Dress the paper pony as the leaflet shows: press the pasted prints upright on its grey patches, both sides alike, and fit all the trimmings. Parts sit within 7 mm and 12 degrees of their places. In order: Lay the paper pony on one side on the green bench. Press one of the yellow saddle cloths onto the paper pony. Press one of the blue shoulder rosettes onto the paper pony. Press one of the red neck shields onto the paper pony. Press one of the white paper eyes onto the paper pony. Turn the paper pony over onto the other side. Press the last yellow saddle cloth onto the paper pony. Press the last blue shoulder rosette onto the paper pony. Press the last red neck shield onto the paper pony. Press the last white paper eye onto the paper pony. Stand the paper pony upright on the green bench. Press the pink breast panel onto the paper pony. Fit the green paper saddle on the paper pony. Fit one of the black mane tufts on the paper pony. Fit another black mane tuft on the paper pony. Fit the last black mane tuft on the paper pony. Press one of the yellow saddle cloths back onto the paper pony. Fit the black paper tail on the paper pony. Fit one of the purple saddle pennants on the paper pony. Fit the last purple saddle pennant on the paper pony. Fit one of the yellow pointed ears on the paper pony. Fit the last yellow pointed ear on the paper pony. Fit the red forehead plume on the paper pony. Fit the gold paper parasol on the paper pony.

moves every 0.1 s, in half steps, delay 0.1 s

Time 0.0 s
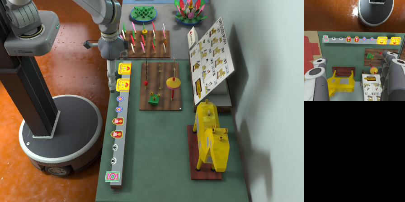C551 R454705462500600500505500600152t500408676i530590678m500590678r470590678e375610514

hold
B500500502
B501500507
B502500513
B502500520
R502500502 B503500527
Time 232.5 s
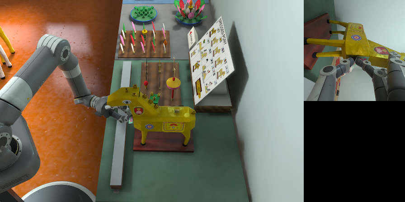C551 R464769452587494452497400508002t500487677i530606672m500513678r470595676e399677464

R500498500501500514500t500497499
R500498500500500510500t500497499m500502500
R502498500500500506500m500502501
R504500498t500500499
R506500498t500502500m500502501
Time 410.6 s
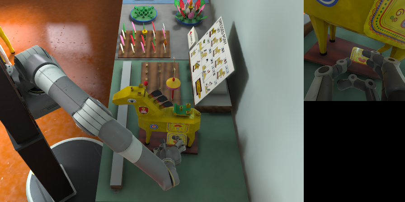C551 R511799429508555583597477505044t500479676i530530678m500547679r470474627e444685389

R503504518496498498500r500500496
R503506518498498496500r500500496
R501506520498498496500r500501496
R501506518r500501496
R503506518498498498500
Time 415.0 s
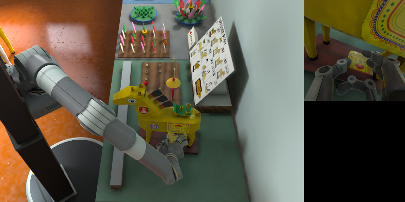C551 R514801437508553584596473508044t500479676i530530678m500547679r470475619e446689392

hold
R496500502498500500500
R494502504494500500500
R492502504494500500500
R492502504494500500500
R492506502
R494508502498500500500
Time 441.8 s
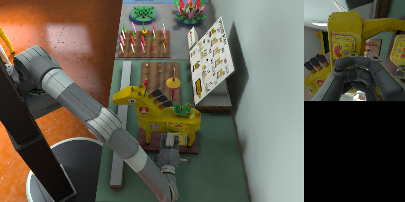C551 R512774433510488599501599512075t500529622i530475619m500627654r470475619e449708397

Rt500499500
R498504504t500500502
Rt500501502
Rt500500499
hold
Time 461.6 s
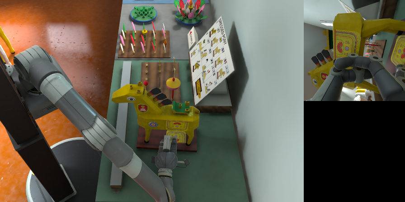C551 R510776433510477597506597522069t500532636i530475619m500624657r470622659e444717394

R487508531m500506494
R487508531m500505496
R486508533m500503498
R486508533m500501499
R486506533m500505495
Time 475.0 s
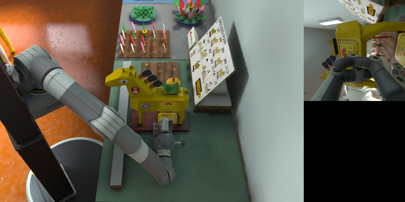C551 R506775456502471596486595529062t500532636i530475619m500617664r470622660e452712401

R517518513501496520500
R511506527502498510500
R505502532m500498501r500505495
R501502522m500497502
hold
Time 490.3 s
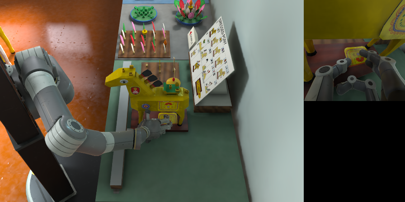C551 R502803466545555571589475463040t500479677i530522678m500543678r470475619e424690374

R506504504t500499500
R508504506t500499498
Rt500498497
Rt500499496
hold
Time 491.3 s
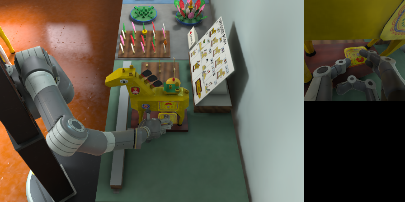C551 R502803467544555571590476463041t500479675i530522678m500543678r470475619e424690374

R510496502t500507502
R510494502t500506500
R510494502t500505497
R506494500502502498500t500501496
R502494500t500496498
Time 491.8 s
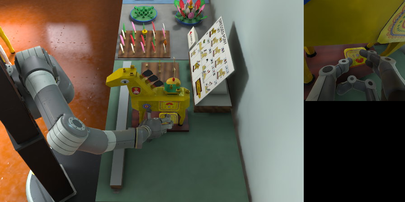C551 R503802467544555571590475463035t500484678i530522678m500543678r470475619e425689375

R502496500502500498500t500495499
Rt500496500
hold
hold
Ri500486495m500491501
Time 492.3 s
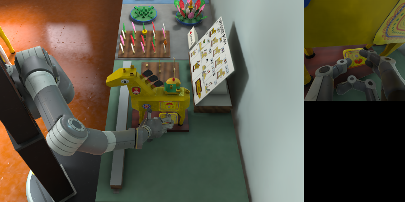C551 R504801467545553571589475462040t500480676i530522678m500543678r470475619e424690374

Rm500492502
Ri500486495m500492501
Ri500486494m500490500
Ri500487493m500489500
Ri500487493m500490499
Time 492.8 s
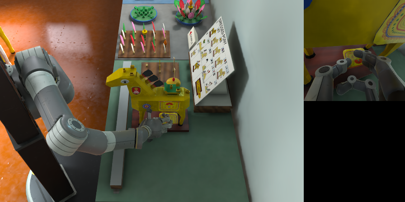C551 R504801467545553571589475462028t500480676i530503671m500531679r470475619e424690374

Ri500490493m500489499
Ri500493494
Ri500495495
Ri500496495
Ri500497496
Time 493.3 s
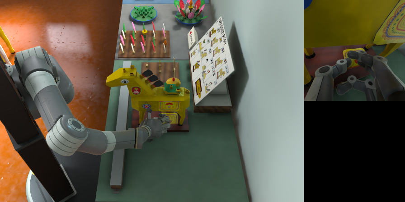C551 R504801467545553571589475462016t500480676i530490662m500519678r470475619e424690374

Ri500498497
hold
R502500498502504504500
R506500498502506506500
R510500498504506508500t500501500
R510500498504508508500t500504498
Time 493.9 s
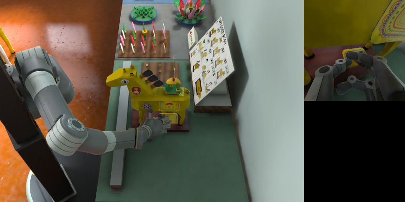C551 R505801467546554571589478460014t500481675i530488658m500518678r470475619e425689375

R508500498504508508500t500503497
R508500498504508508500t500501498
R510500496502508508500t500500498
R510500496502508508500t500500498
R508500496504506508500t500501498
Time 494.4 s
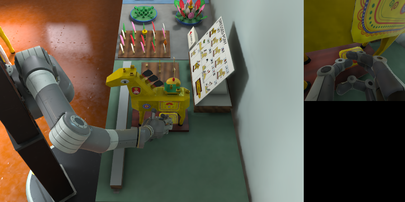C551 R507801466546555569587486453012t500483672i530488658m500518678r470475619e427688376

R508500496504506506500t500502498
R508500498504508506500t500503497
R508500498504508508500t500503497
R508500498504508508500t500503497
R510500498502508508500t500503497
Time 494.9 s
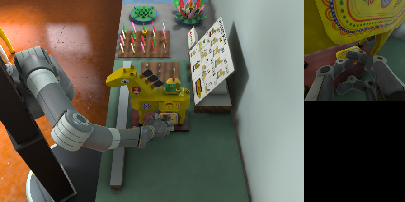C551 R510801465547556568584494447009t500486668i530488658m500518678r470475619e429686377

R508500496502508508500
R508500496504506508500
R508502498504506508500
R510502498504508508500
R508500496504508508500
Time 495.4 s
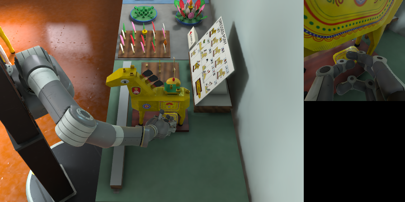C551 R512802465547558566581502441005t500490665i530488658m500518678r470475619e432684380

R508500496504508508500
R510500496502508508500
R510500498502508506500
R508500498504506506500
R506500498504506506500
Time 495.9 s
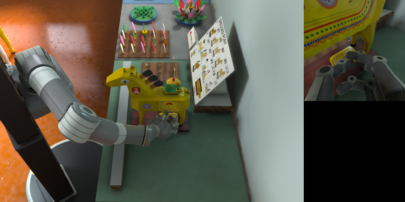C551 R515802464548560564575510435005t500490665i530488658m500518678r470475619e434683381

hold
R500500500
hold
hold
Rt500490501
Rt500488501
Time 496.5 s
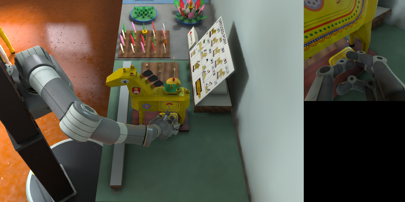C551 R516802463548560564573513433005t500490665i530488658m500518678r470475619e435682382

Rt500488501
Rt500488501
Rt500491501
hold
hold
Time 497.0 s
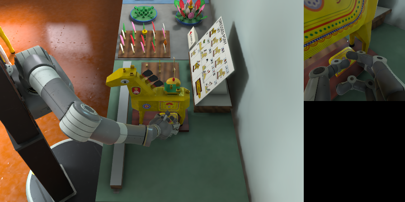C551 R516802463548560564573513433021t500474667i530488658m500518678r470475619e435682382

hold
Rt500499501
Rt500497502
Rt500491506
Rt500490506
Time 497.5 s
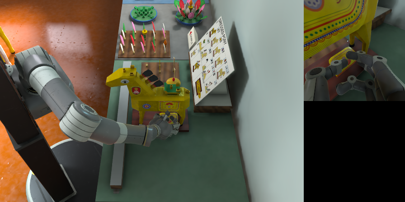C551 R516802463548560564573513433026t500469670i530488658m500518678r470475619e435682382

R498500500t500492505
R492500496
R484500493500500502500
R488500493
R496500498
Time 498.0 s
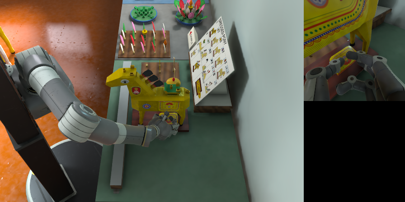C551 R514802463547560564573513433036t500459676i530488658m500518678r470475619e434681381

hold
hold
Ri500512508
hold
Ri500512508
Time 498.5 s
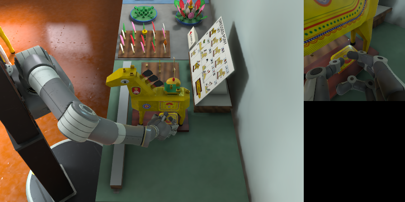C551 R513802462547561564573514433036t500459676i530493662m500518678r470475619e434681381

Ri500513507
Ri500513507
Ri500513506
Ri500514506
Ri500514505
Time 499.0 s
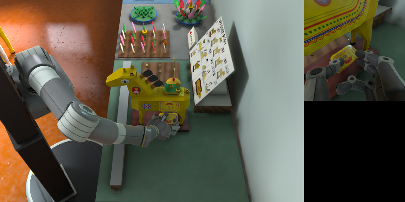C551 R513802462547561564573514433036t500459676i530512673m500518678r470475619e434681381

Ri500514504
Ri500515504
Ri500515503
Ri500515502
Ri500515502
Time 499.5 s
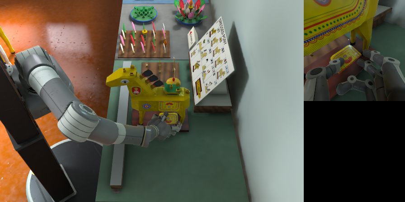C551 R513802462547561564573514433036t500459676i530535679m500518678r470475619e434681381

Ri500516501
Ri500516500
Ri500516500
Ri500516499
Ri500514499
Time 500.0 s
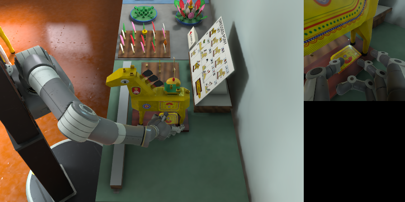C551 R513802462547561564573514433036t500459676i530558681m500518678r470475619e434681381

Ri500511499
Ri500508500
Ri500506500
Ri500506500
Ri500506500
Ri500506499
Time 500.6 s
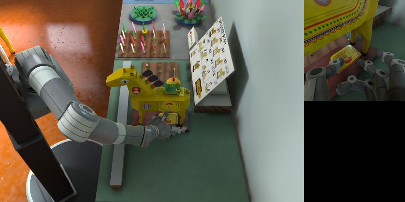C551 R513802462547561564573514433036t500459676i530576680m500518678r470475619e434681381

Ri500506499
Ri500506499
hold
Ri500505499
R504500502i500505499
R508500506
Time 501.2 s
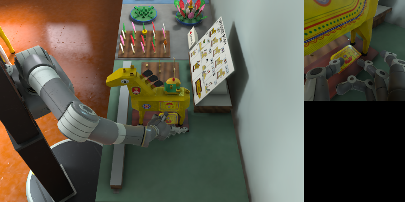C551 R513802462547561564573514433036t500459676i530585679m500518678r470475619e434681381

R510502508i500504499
R510502508i500504499
R506506508i500504499
R504510506i500503499
hold
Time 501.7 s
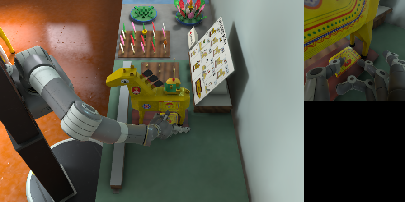C551 R516803464547561564573514433036t500459676i530591677m500518678r470475619e436682383

Ri500501500
hold
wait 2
R500502500
hold
R500504500
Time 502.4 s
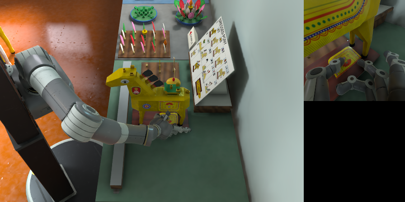C551 R516804464547561564573514433036t500459676i530593677m500518678r470475619e436684383

R500504500m500501500
hold
R498504500m500502500
Rm500503501
hold
Rm500504502
hold
Rm500504503
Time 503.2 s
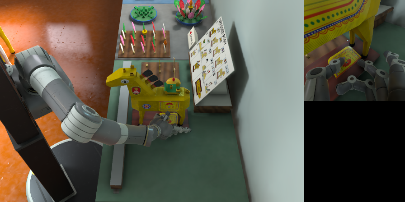C551 R516804464547560564573513433036t500459676i530593677m500518678r470475619e436684382

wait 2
Rm500505502
Rm500506501
R500504502m500506500
R500502506m500507500
R500502506m500506500
R502502506
R502502508m500502501
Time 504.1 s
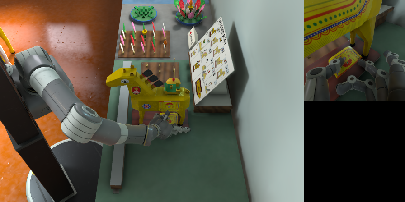C551 R516804465547560564573513433039t500459676i530593677m500521677r470475619e436684382

R502502508m500500502
R500502508m500495502
R500502508m500493501
Rm500493501
R500504510m500492499
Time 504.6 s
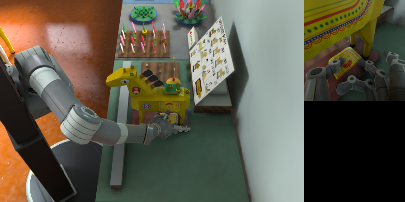C551 R516804465548561564573513433038t500459676i530593677m500520679r470475619e435685382

Rm500492498
Rm500494497
Rm500497497
Rm500499498
Rm500499498
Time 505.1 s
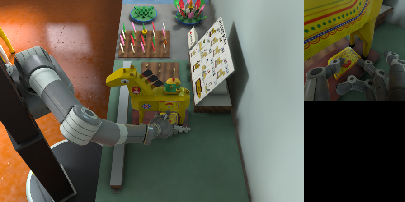C551 R516804465548561563573513433036t500459676i530593677m500518678r470475619e435686381

Rm500497498
hold
R497500512m500494499
R497500516m500493501
R497496518504500500500m500493501
R499494518m500493501
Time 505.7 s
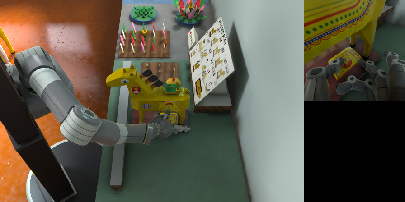C551 R516804466548561563573513433039t500459676i530593677m500521678r470475619e435686381

R501492516506500500500m500492500
R499494516m500490498
R499494516504500500500m500488496
R500496504504502500500m500498498e500498500
R500494498m500504500
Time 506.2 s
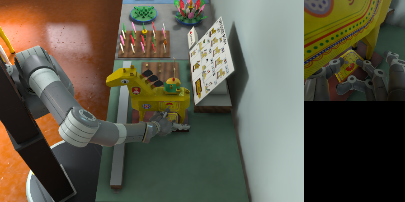C551 R516802469549559564572515432031t500459676i530593677m500513678r470475619e433687380

R500494500502502500500m500507501
R500496502502502500500
hold
hold
hold
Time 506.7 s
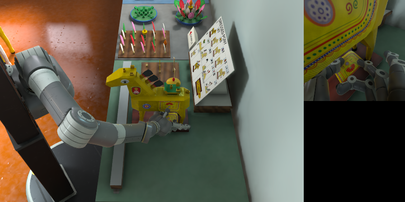C551 R516801468550558565571517431036t500459676i530593677m500518678r470475619e433687380

Rt500514501i500515492
hold
Rt500514501i500515492
Rt500515500i500514491
Rt500514499i500514490
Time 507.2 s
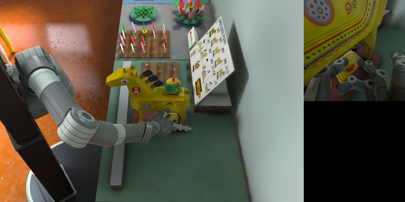C551 R516801468550558565571517431023t500472677i530609669m500518678r470475619e433687380

Ri500513490
Ri500510491
hold
Ri500503497
Rt500501500i500505495
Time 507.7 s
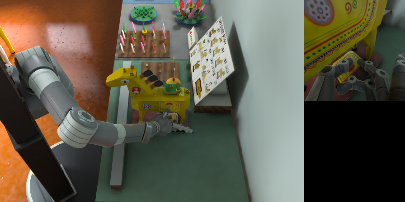C551 R516801468550558565571517431011t500484676i530622659m500518678r470475619e433687380

Ri500505495
Ri500505495
R498500500i500505495
R492498500506500500500
R488494501512500501500
R486494501514500501500
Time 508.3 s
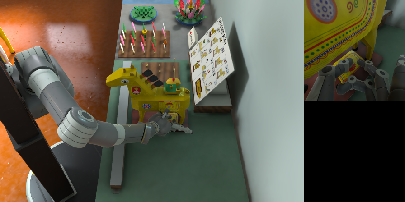C551 R515801468550556567570519432010t500485676i530625657m500518678r470475619e433687380

R484494503514500501500
R482494503514500501500
R482492503514500501500
R484492501514500501500
R484494501514500501500
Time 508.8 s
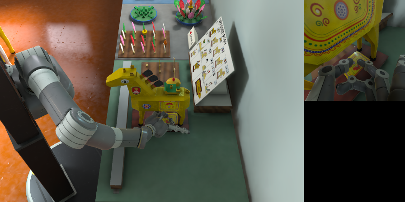C551 R510798469549547573570528434010t500485676i530625656m500518678r470475619e432687379

R484494503514500501500
R484492503514500501500
R484494503514500501500
R484494503514500501500
R486494501512500501500
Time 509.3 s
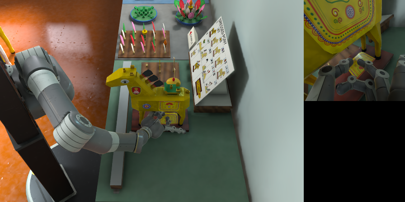C551 R506796470549538578570537438010t500485676i530625656m500518678r470475619e429689377

R488496501510500500500
R494498502508500500500
hold
hold
Rt500513494m500509500
